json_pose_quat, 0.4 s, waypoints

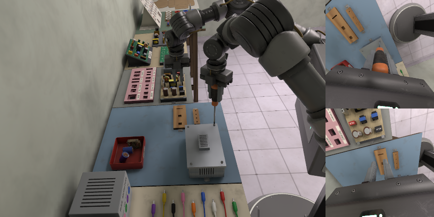R 637 -249 171, 1 0 -100, -97 -25 -1, 20. L 440 -60 221, 0 0 -100, -89 46 0, 29. Camera 360 726 782, 28 -74 -61, -95 -29 -10
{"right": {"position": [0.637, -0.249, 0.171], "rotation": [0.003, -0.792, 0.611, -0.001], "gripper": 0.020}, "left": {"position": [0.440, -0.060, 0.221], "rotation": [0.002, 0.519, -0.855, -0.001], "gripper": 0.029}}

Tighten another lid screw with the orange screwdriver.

{"right": {"position": [0.637, -0.248, 0.171]}, "left": {"position": [0.439, -0.060, 0.220], "rotation": [0.002, 0.854, -0.521, 0.000], "gripper": 0.000}}
